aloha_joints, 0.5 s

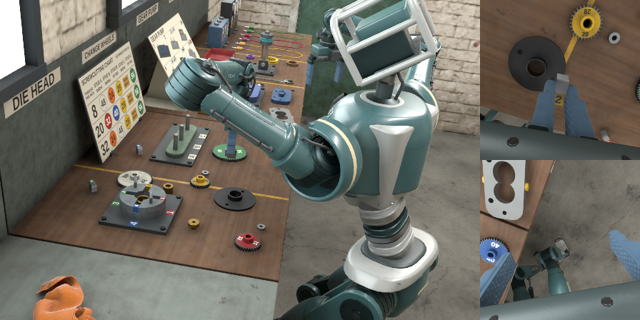R joints 139 67 -127 93 -72 98 -137, 430 -417 180, 0 0 -100, -36 -93 0, 110. L joints 133 42 -118 124 -62 77 -67, 345 150 134, 0 0 -100, 66 -75 0, 12. Torso joints 327. Base. Camera -447 1123 760, 54 -70 -47, -75 -65 9
[2.327, 0.727, -2.053, 2.167, -1.079, 1.340, -1.172, 0.11, 2.432, 1.167, -2.221, 1.622, -1.251, 1.717, -2.396, 1.00, 0.327, 0.000, 0.000, 0.000]

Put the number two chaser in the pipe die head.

[2.369, 0.975, -2.177, 2.049, -1.170, 1.467, -0.846, 0.00, 2.433, 1.166, -2.221, 1.622, -1.252, 1.717, -2.395, 1.00, 0.327, 0.000, 0.000, 0.000]
